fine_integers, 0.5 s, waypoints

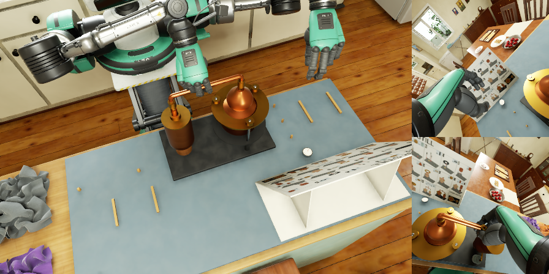R 405 140 287, -4 17 -98, 98 -19 -7, 0, tips 15 47 121, 23 50 125, 4 43 122, -10 43 56, -22 42 51. L 479 398 342, 13 -3 -99, -95 28 -14, 37, tips 16 -20 124, 24 -73 126, 6 -73 125, -9 -40 66, -21 -39 59. Base. Camera 930 13 929, -51 11 -85, 31 95 -7
40515,13994,28709,-23010,-18920,-1148,0,1528,4694,12124,2312,5045,12502,356,4320,12189,-981,4322,5620,-2171,4150,5120,47926,39768,34240,-18283,24421,-1630,3742,1560,-2034,12407,2425,-7262,12553,625,-7290,12542,-950,-4041,6613,-2127,-3932,5914,0,0,0

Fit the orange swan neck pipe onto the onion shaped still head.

40522,13975,28297,-22924,-19019,-1128,0,2412,6683,11125,1847,3116,11538,461,3916,11960,-992,4344,5604,-2124,4127,5143,47909,39749,34254,-18282,24420,-1629,3725,1534,-1997,12408,2421,-7258,12555,634,-7287,12557,-951,-4046,6627,-2068,-3943,5890,-1,5,-1
